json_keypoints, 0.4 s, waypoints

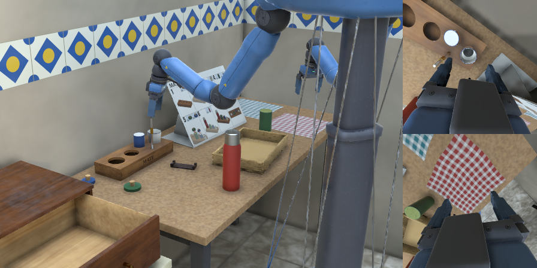R 603 -260 179, 17 -1 -99, -5 -100 0, 94. L 527 504 186, 9 15 -98, 85 -52 0, 80. Base. Camera -1453 1012 866, 88 -32 -36, -34 -94 0
{"right": {"points": [583.1, -258.8, 297.4, 606.4, -203.1, 179.0, 600.3, -316.9, 179.2]}, "left": {"points": [516.0, 486.3, 304.5, 569.4, 478.0, 186.2, 484.0, 530.5, 186.4]}, "base": [0.0, 0.0, 0.000]}

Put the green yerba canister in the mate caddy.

{"right": {"points": [582.6, -258.7, 297.8, 605.9, -202.9, 179.5, 599.9, -316.7, 179.6]}, "left": {"points": [503.1, 337.6, 302.7, 559.1, 319.3, 186.8, 494.4, 395.9, 186.8]}, "base": [0.0, -0.1, 0.000]}
